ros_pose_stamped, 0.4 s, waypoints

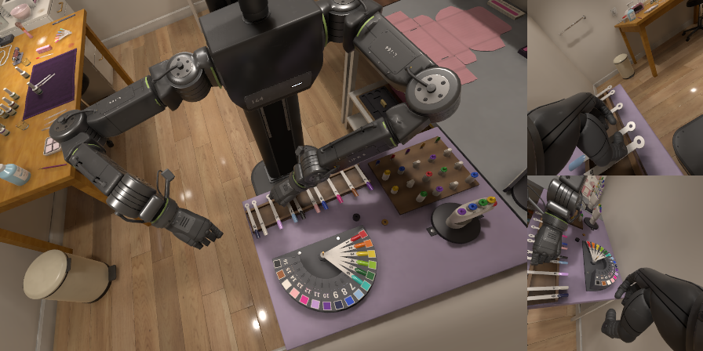R 425 -294 214, 0 0 -100, 67 74 0, 10, tips 15 23 91, 15 56 91, 5 37 62, -8 34 55, -18 32 50. L 312 -90 26, -17 -1 -98, -5 100 0, 6, tips 14 -26 91, 15 -53 92, 5 -36 62, -8 -34 56, -18 -33 50. Base. Camera 684 -107 809, -51 -2 -86, 30 93 -20
right_pose: {position: {x: 0.4248, y: -0.2935, z: 0.2142}, orientation: {x: -0.361, y: -0.933, z: 0.001, w: 0.000}}
right_gripper: {position: 0.0104}
right_thumb: {thumb_x: 0.0145, thumb_y: 0.0233, thumb_z: 0.0907}
right_index: {index_x: 0.0147, index_y: 0.0558, index_z: 0.0911}
right_middle: {middle_x: 0.0054, middle_y: 0.0367, middle_z: 0.0624}
right_ring: {ring_x: -0.0083, ring_y: 0.0337, ring_z: 0.0554}
right_little: {little_x: -0.0178, little_y: 0.0324, little_z: 0.0501}
left_pose: {position: {x: 0.3122, y: -0.0900, z: 0.0261}, orientation: {x: 0.023, y: -0.996, z: 0.001, w: 0.087}}
left_gripper: {position: 0.0063}
left_thumb: {thumb_x: 0.0142, thumb_y: -0.0258, thumb_z: 0.0905}
left_index: {index_x: 0.0147, index_y: -0.0530, index_z: 0.0920}
left_middle: {middle_x: 0.0054, middle_y: -0.0363, middle_z: 0.0619}
left_ring: {ring_x: -0.0081, ring_y: -0.0340, ring_z: 0.0557}
left_little: {little_x: -0.0176, little_y: -0.0332, little_z: 0.0496}
base: {forward: 0.0000, left: 0.0000, turn_left: 0.000}

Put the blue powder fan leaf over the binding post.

right_pose: {position: {x: 0.4248, y: -0.2935, z: 0.2141}, orientation: {x: -0.361, y: -0.933, z: 0.002, w: 0.000}}
right_gripper: {position: 0.0105}
right_thumb: {thumb_x: 0.0147, thumb_y: 0.0233, thumb_z: 0.0906}
right_index: {index_x: 0.0146, index_y: 0.0559, index_z: 0.0912}
right_middle: {middle_x: 0.0047, middle_y: 0.0368, middle_z: 0.0622}
right_ring: {ring_x: -0.0083, ring_y: 0.0337, ring_z: 0.0558}
right_little: {little_x: -0.0176, little_y: 0.0325, little_z: 0.0504}
left_pose: {position: {x: 0.3137, y: -0.0893, z: 0.0140}, orientation: {x: 0.018, y: -0.996, z: 0.000, w: 0.087}}
left_gripper: {position: 0.0059}
left_thumb: {thumb_x: 0.0143, thumb_y: -0.0258, thumb_z: 0.0905}
left_index: {index_x: 0.0145, index_y: -0.0528, index_z: 0.0918}
left_middle: {middle_x: 0.0054, middle_y: -0.0364, middle_z: 0.0620}
left_little: {little_x: -0.0182, little_y: -0.0332, little_z: 0.0488}
